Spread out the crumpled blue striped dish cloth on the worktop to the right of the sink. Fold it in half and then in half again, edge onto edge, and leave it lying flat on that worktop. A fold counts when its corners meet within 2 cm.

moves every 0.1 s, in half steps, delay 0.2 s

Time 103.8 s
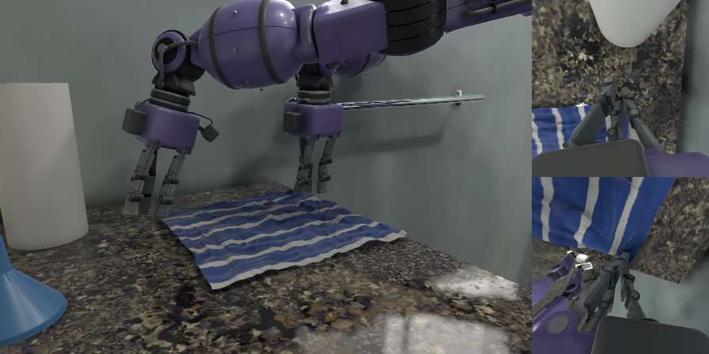C513 R520551440495600505442493581005e587470488 L448548405471595489439491578007e546479388

R500496504 L500502500
R498484503502502497540 L503492502499500502540
R490474497499504497540 L505482503500502500540
R484468491497506498540 L510474506502504497540
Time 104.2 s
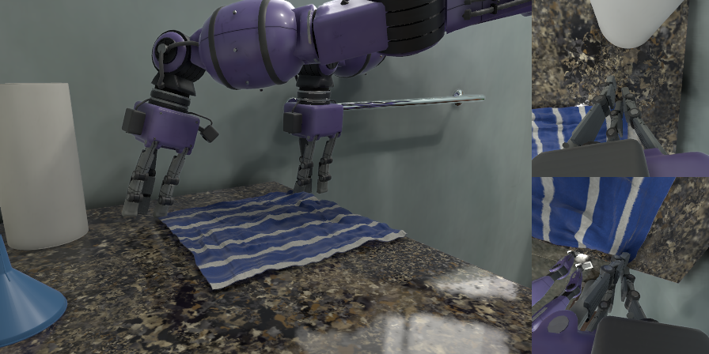C513 R520551441496600506442493581005e587469488 L448548405471595489439491578007e546479386

R473468487495512497540 L520480509504508489540
R459470484493516496540 L526488510504510481540
R463478484493516496537 L530492512504514477532
R475484488497512498500 L533492514506516473500
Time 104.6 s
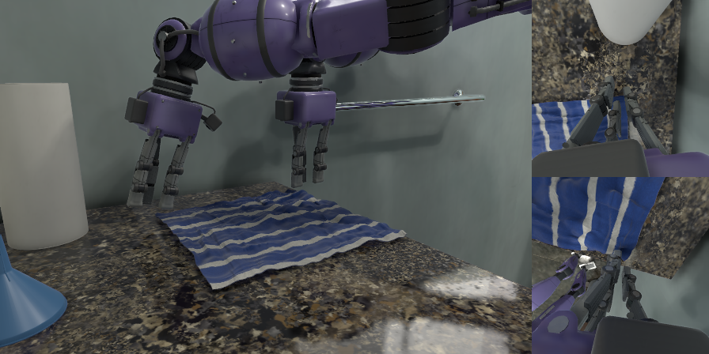C513 R517544439498600504447496585014e586467484 L451544406474596491441492580019e546478383

R487492495497506501500 L535492515508516474500
L531490518507514479500
L524494511504510484500
L515498506501506489500
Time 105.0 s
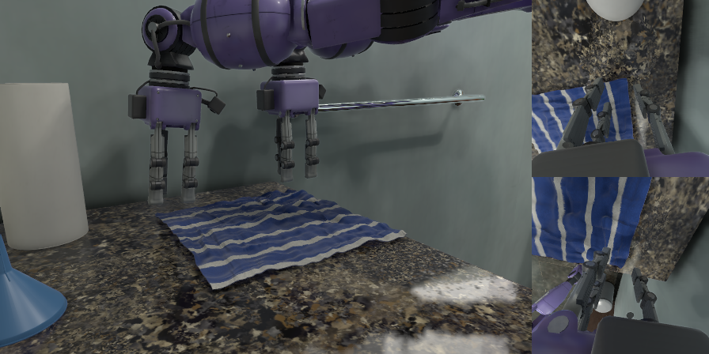C513 R511540436501600500455500589048e586465472 L458541409491600498450498586051e544474388

R500502500 L508502502501504494500
hold
hold
hold
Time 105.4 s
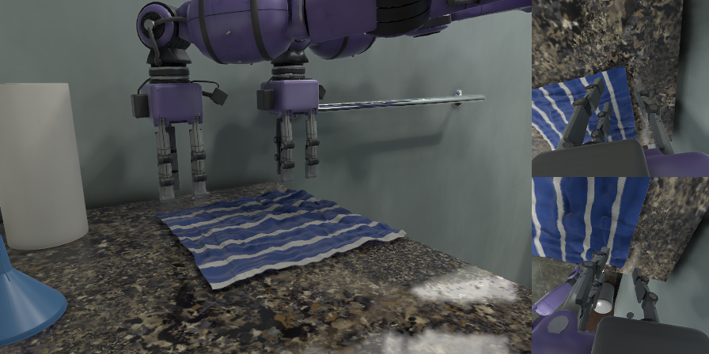C513 R511541437500600500455500589051e586465473 L461540411500600500455499589051e544472392

hold
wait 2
L500502500
hold
hold
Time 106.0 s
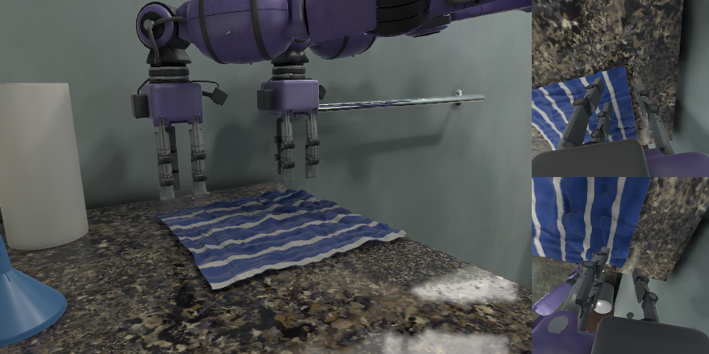C513 R511541437500600500455500589051e586465473 L461540411500600500455499589051e544472392

hold
R500498500 L500498500
Re496496507 Le498500492
R500498500e491498520 L498498499e495512476
R500498500e484506532 Le492526466
Re481512538 L500498500e489532462
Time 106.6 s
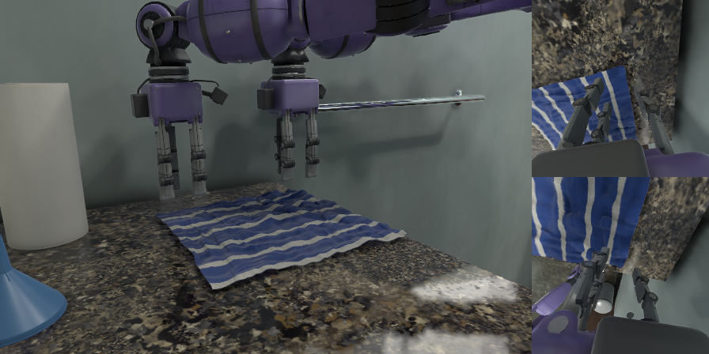C513 R511540437500600500455500589051e586465473 L461540411500600500455500589051e543472392

Re480512539 Le489532462
Re479514537 Le487532465
Re479520537 L500498500e487534470
Re480522532 Le487534474
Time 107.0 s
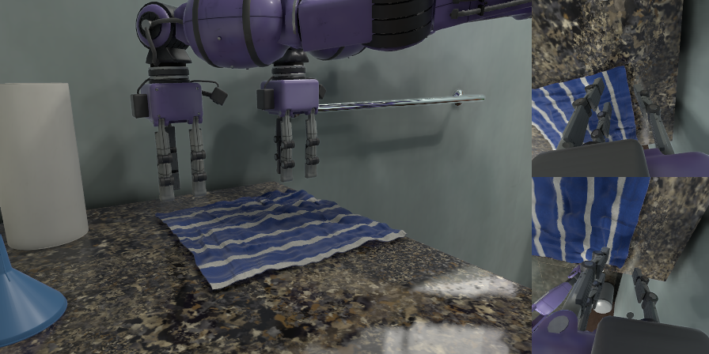C513 R511540437500600500455500589051e582467481 L461540411500600500455500589051e542478384

Re482522527 Le487534479
Re483522522 Le488532481
Re485522519 L500498500e487532486
R500500500e487524515 Le490530490
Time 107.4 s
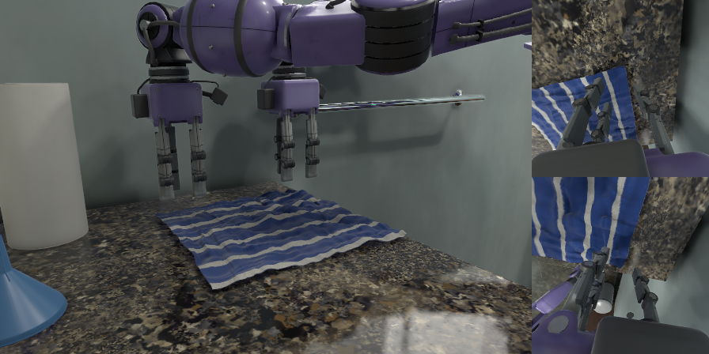C513 R511540437500600500455500589051e578472488 L461540411500600500455500589051e539486378

R500500500e489522512 L500500500e491528492
Re490522510 Le491526495
Re491520508 L500502500e490524497
R500502500e492520507 Le492524498
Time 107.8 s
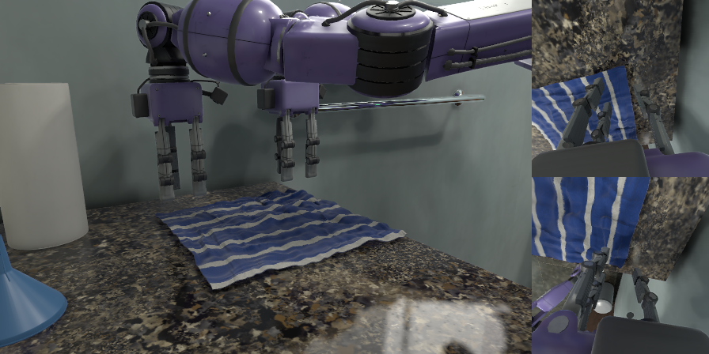C513 R511540437500600500455500589051e575477492 L461540411500600500455500589051e537493375

R500502500e493520505 Le492522498
Re493518505 L500502500e491522500
Re494516503 L500502500498500499500e493518501
R501502498 Le495510502
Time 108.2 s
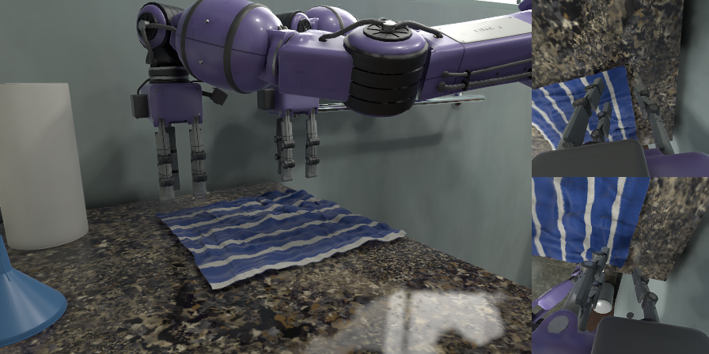C513 R511540437500600500455500589051e573481494 L461540411500600500455500589051e535498374

L500500500
hold
hold
hold
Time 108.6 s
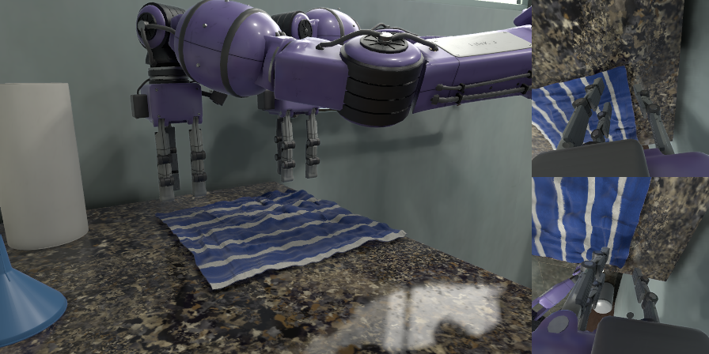C513 R511540437500600500455500589051e572484495 L461540411500600500455500589051e534501374

hold
hold
hold
R494510499498500499500 L498514503498500499500
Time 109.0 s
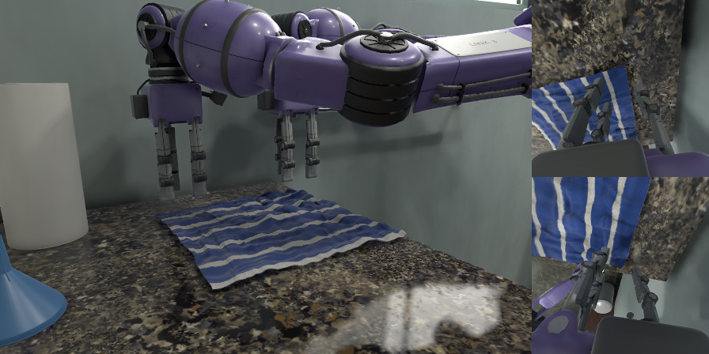C513 R511540437500600500455500589051e572484495 L461541411500600500455500589051e534501374

R487522495497500498500 L495526504495500497500
R482530492495500497500 L494532503495500497500
R481532489495500497500 L494530503497500498500
R486532492497500498500 L497530501497500498500
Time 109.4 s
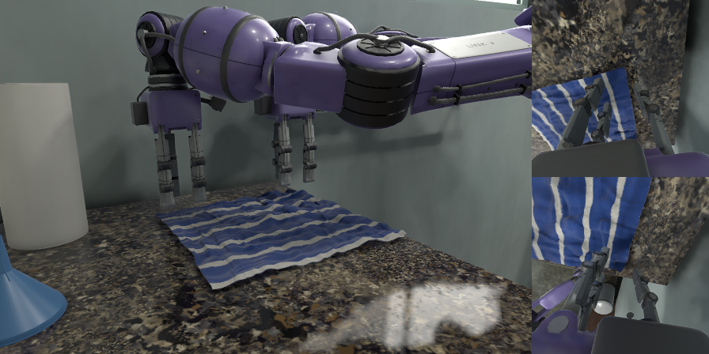C513 R509543436501600498455502589051e572485493 L461544411502600497455503589051e534501376

R496532495 L499528502
R497528501 L499526502
R500522500 L500522500
R501518498 L501520498
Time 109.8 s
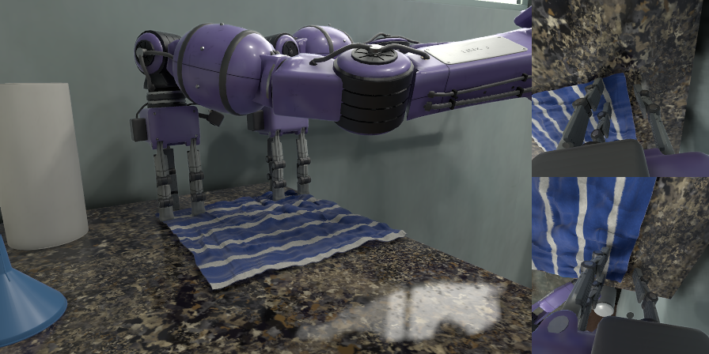C513 R507550435503600496455505589051e572489489 L460550412503600496455505589051e533504379

R501518498498500499489 L501520498498500499489
hold
hold
hold
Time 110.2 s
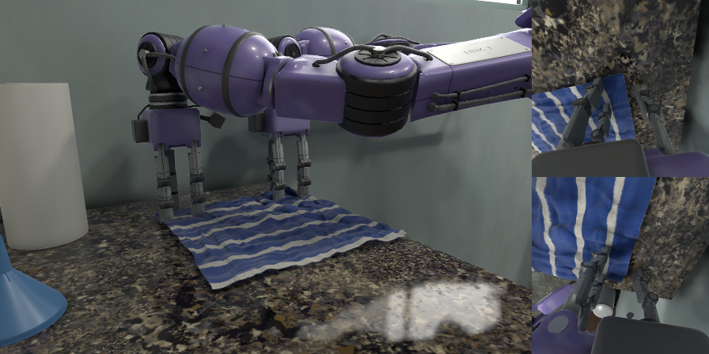C513 R507550435501600496455504589051e572490489 L460550412501600497454503589051e534505378

hold
L501520494496500495500
R501518494498500496489 L502520492496500495489
hold
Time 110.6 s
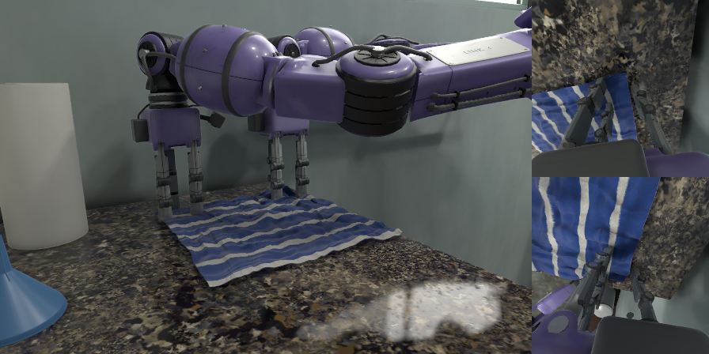C513 R506550435501600496455504589042e572490489 L460550412501600497454503589042e534505378

hold
hold
R501518494498500499490 L502520492495500497490
hold
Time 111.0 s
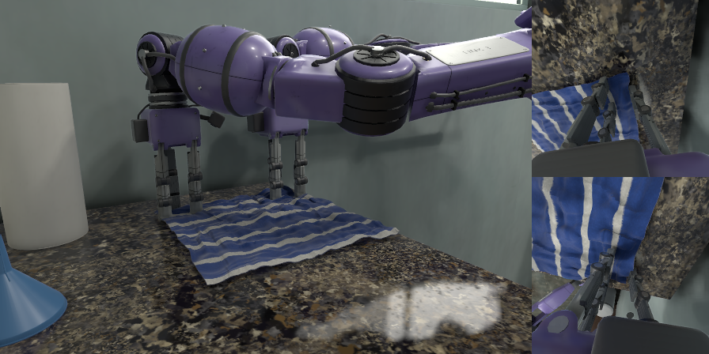C513 R506550435502600496455504589032e572490488 L460550413501600497454503589032e533504379

R500518496498498499495
L500518491498500496497
R497516501500500500500 L499518493
hold
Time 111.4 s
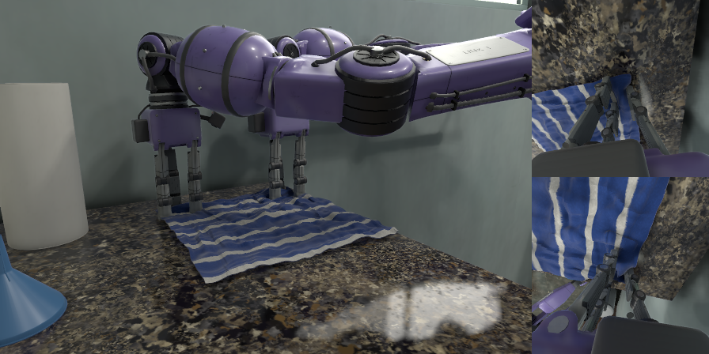C513 R507551435502600495454505589020e572490489 L460550412501600496454504589022e533505379

R497516501500500500490 L498518495498500499490
hold
R497516501502500501500
hold
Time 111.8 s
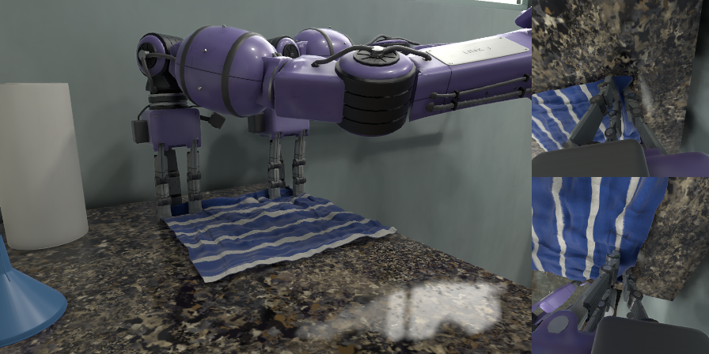C513 R507551434503600495454506589013e572491489 L460551412502600496454504589013e533505379

hold
hold
hold
hold
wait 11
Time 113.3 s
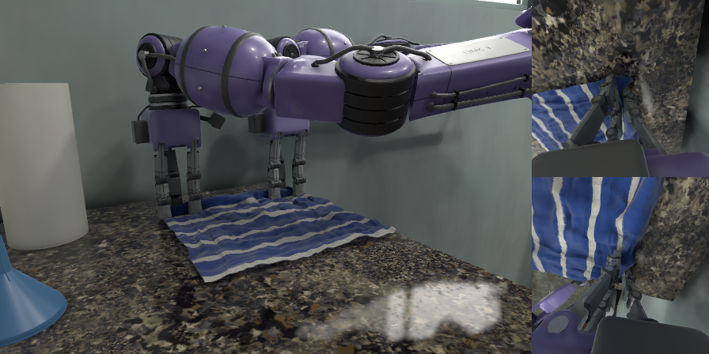C513 R507551434503600495454506589009e572491489 L460551412502600495454505589009e533505379

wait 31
R496514502502500501495 L498516499500500500495
R496514502502500501495 L498516499500500500495
R496514502502500501495 L498516499501500498495
L497516501
L496514502500500500500
hold
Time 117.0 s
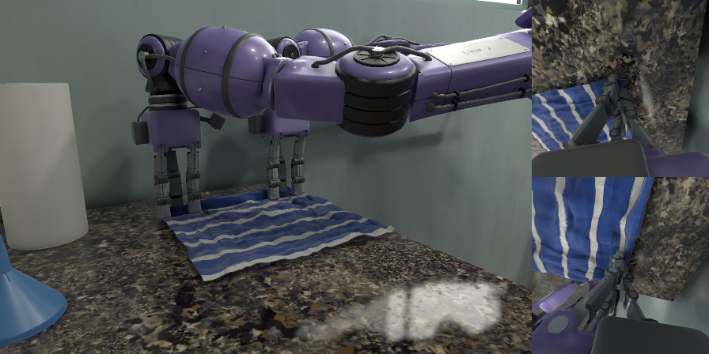C513 R507551434503600495454506589001e572491488 L460551411502600495454505589000e533505379

hold
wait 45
R497506501 L499506497
R500492496 L502494492
R505474487 L506476485
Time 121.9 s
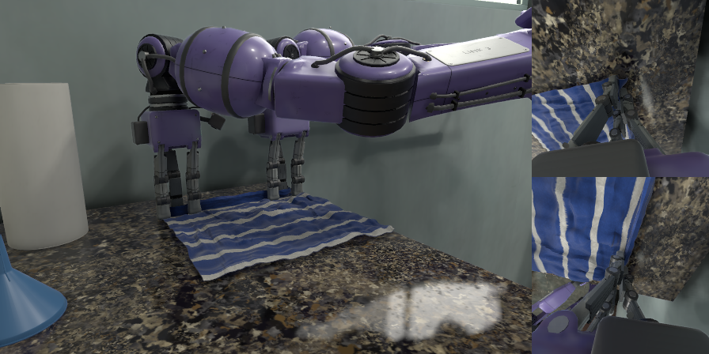C513 R507551434503600495454505589000e572491488 L460551411502600495454505589000e533505379

R511456481 L510456478
R513454482 L511452481
R508464486 L509464484
R505480491 L504482493
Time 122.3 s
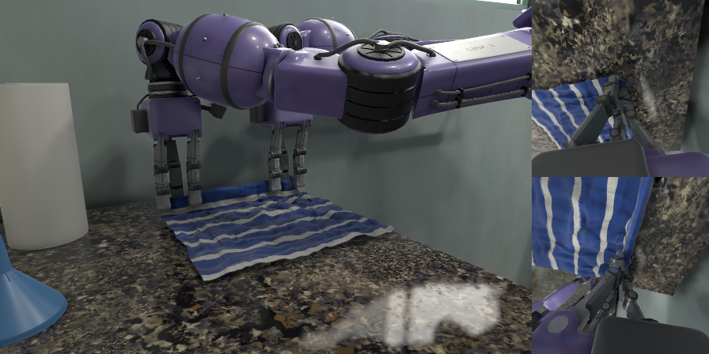C513 R508544431502600496454505589000e572488488 L462545408502600495454505589000e534503375

L500494496e498490495
hold
hold
hold
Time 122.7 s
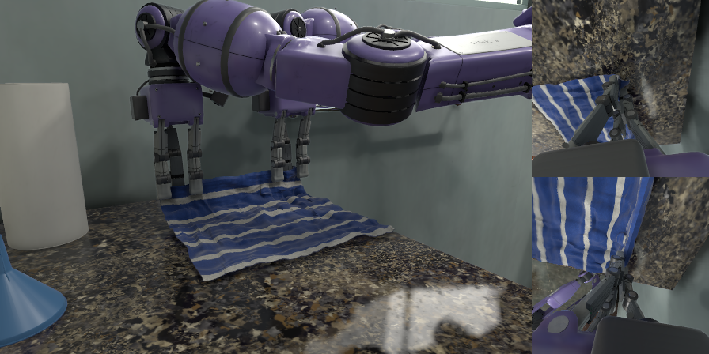C513 R509541430502600496454505589000e572485487 L463541406502600495454505589000e534500373

hold
hold
L499500502
R500500500
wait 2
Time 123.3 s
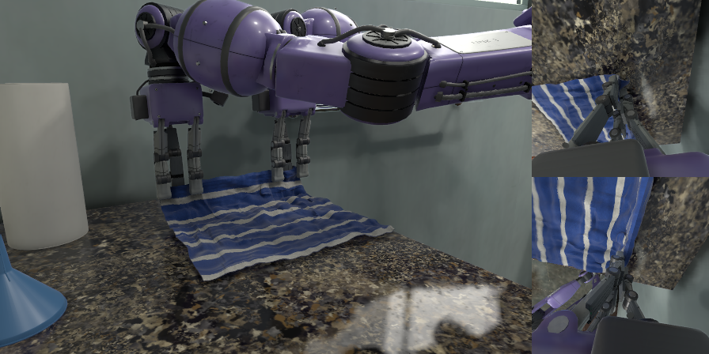C513 R509541430502600496454505589000e572485487 L463541407502600495454505589000e534500373

R508492486499500502500e501490503 L508492486e507490479
R517482470498500503500e501484503 L517482470502500501500e513478457
R528472454498500508500 L525472448503500502500e526476434
R536470440497500510500 L531468433505500503500
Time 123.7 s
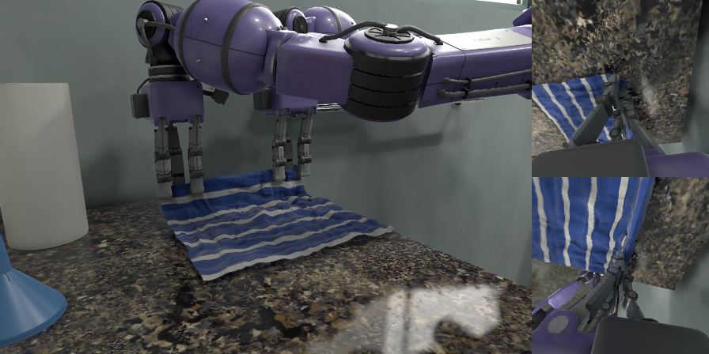C513 R510539428501600495454505589000e572485487 L464540405502600495455505589000e535499371

R539476435494500510500 L535476426506500501500
R540486433491500511500 L535488426504500500500
R539502435489500512500 L534504427
R538516437487500511500 L533516429
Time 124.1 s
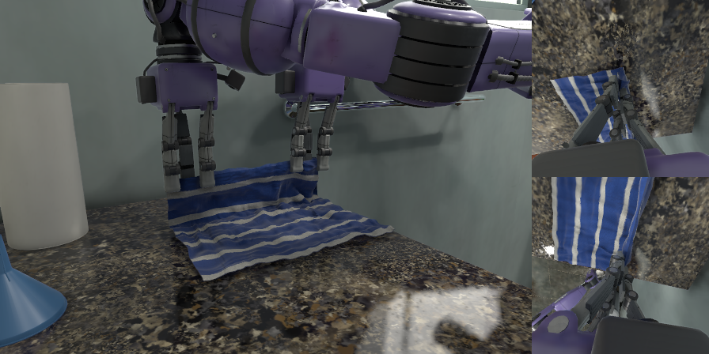C513 R518534415494599492454504589000e572482487 L471534391500600499454501589000e542494356

R538528441486500513500e500520509 L531528433
R536534445486500513500 L529534436
R531536453488500509500 L524536445
R525534459493500505500 L520534456
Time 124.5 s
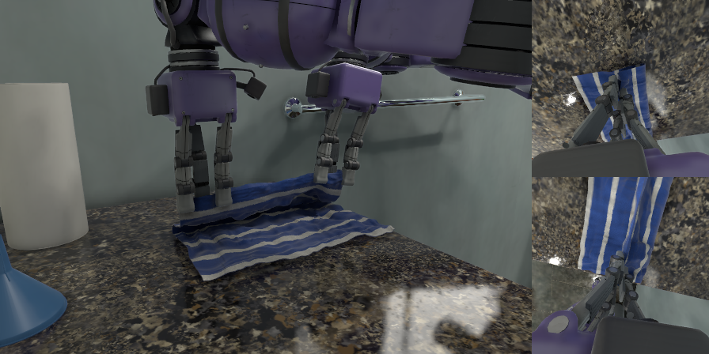C513 R526537401483597482453508588000e572484488 L478538376500600499455501589000e552490341

R520534465496500502500 L516534463
R517532470497500501500 L514534467
R514528476 L511530472502500501500
R512524479 L510524478
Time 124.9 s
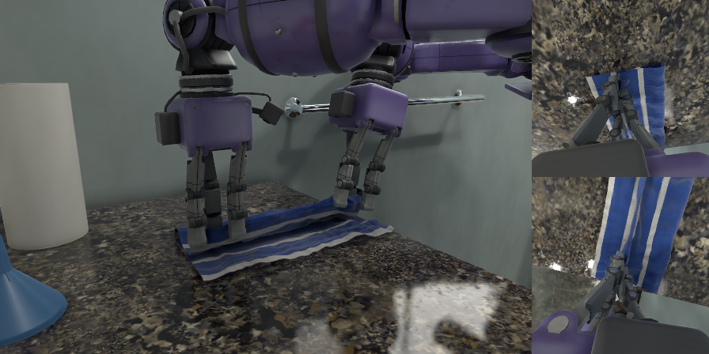C513 R532545392479595478453511588000e572490486 L483546367500600499455501589000e559485334

R506516490 L505514487
hold
hold
hold
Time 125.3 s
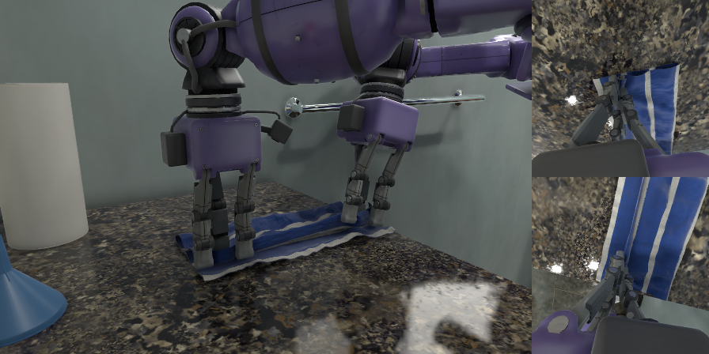C513 R534549388479595477453511588000e572492483 L485550363500600500455500589000e563482332

R504500498 L500500496
R507500495500500500522 L498500495500500500522
R506502497
hold
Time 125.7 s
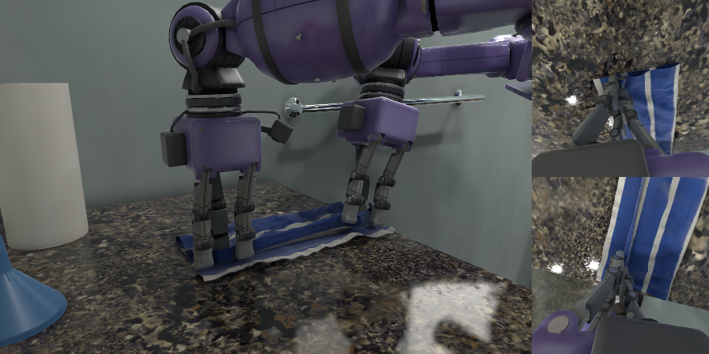C513 R534549388480595477453511588000e572493483 L485550363500600500455500589000e563481331

hold
hold
hold
hold
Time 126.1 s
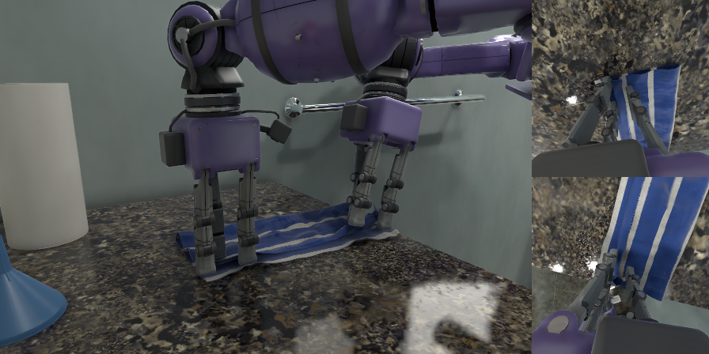C513 R535548388480595477453511588022e572493483 L484550362500600500455500589022e563482332

hold
L502502497
R501504494496500500500 L506502485
R508506486489498499500 L514502471
R515508474487498499500 L520502461
R519508462485498498500e501516498 L523502456
